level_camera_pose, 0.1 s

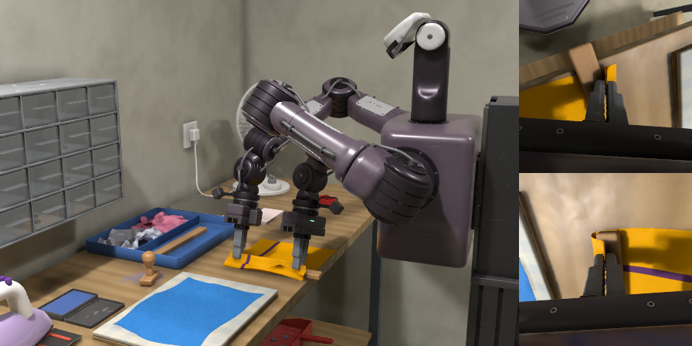R -58 554 1404, -15 94 -31, 42 34 84, 2. L 88 554 1331, -15 94 -31, -70 -32 -64, 2. Base. Camera 1405, 0 24 97, 100 1 0
R486638601485594469542534584002 L522638583485594469430468436002 B500500500

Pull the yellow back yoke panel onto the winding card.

R486638601485594469542534584013 L522638583485594469430468436012
